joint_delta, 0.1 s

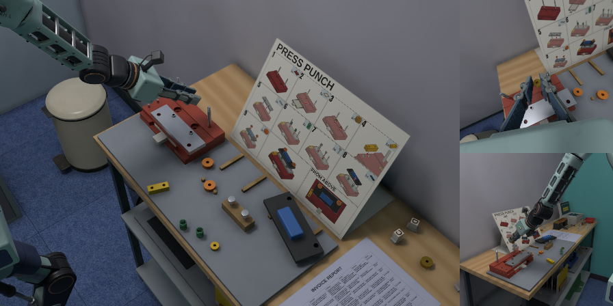R joints -19 24 -1 125 -136 23 -28, 611 103 156, 76 -5 -65, -6 -100 1, 19. Torso joints 370. Base. Camera 210 -821 1117, 31 56 -76, 87 -49 0

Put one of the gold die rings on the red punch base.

R544527577514373528568495 B500500500
